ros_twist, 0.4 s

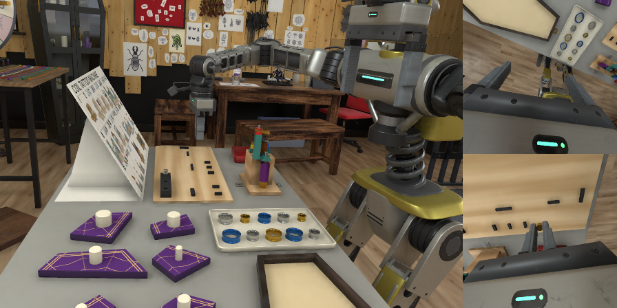R 413 -370 84, 0 0 -100, -5 -100 0, 12. L 328 252 319, 0 0 -100, 0 -100 0, 110. Base. Camera 728 706 383, -35 -89 -30, -94 35 7

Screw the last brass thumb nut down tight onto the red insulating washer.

right_twist: {linear: {x: -0.069, y: 0.209, z: 0.109}, angular: {x: -0.01, y: -0.01, z: 0.31}}
right_gripper: {position: 0.000}
left_twist: {linear: {x: 0.000, y: 0.000, z: 0.000}, angular: {x: 0.00, y: 0.00, z: 0.00}}
left_gripper: {position: 0.110}
cmd_vel: {linear: {x: 0.000, y: 0.000}, angular: {z: 0.000}}
